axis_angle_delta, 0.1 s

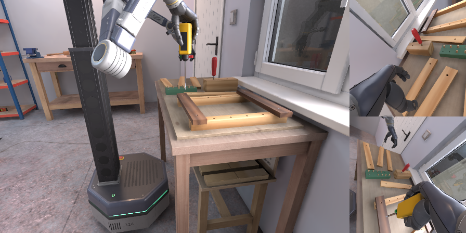R 315 -264 1055, 7 2 -100, 71 70 6, 36, tips 1 15 122, 21 63 124, 4 69 125, -12 73 122, -27 65 109. L 441 275 938, 0 0 -100, -82 57 0, 60, tips 15 -9 125, 23 -84 126, 6 -84 125, -10 -40 66, -22 -39 59. Base. Camera 167 -1022 1065, 13 91 -39, 99 -15 -2

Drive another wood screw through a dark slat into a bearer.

right position: 0.5 -5.3 0.3; rotation: -0.04 0.04 -1.00 5.5; gripper: 2.0; thumb: 0.4 1.9 -0.3; index: -0.1 -0.9 -0.2; middle: -0.1 -0.7 -0.2; ring: 0.0 -0.3 -0.1; little: 0.0 0.0 0.0
left position: 0.0 0.0 0.0; gripper: 6.1; thumb: 0.0 0.0 0.0; index: 0.0 0.0 0.0; middle: 0.0 0.0 0.0; ring: 0.0 0.0 0.0; little: 0.0 0.0 0.0
base: 0.0 0.0 0.0
